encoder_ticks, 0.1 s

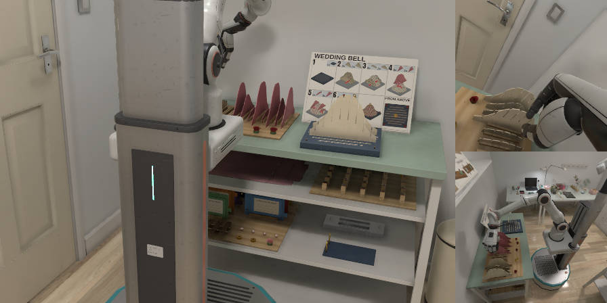R joints 1 31 86 28 73 -120, 674 151 982, 1 9 -100, 24 97 9, 2, tips 21 50 176, 23 83 178, 9 62 105, -14 57 94, -31 55 85. Torso joints 513. Base. Camera -1278 -541 1372, 89 29 -35, 32 -95 2
2055,2404,3029,2362,2878,678,2,21,50,176,23,83,178,9,62,105,-14,57,94,-31,55,85,513,0,0,2048

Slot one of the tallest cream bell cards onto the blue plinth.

2025,2441,2980,2355,2906,661,2,21,50,176,22,84,178,9,61,105,-14,57,93,-30,55,85,513,0,0,2048
